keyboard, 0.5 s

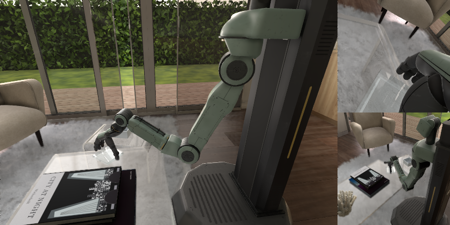R -339 597 833, -5 100 -7, -84 0 54, 115, tips 20 -23 142, 27 136 144, 5 135 144, -17 137 140. Camera 1003, 0 40 92, 100 1 0

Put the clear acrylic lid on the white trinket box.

> f3 thumb 0 5 4 index 0 -7 5 middle 0 -6 3 ring 1 -5 3
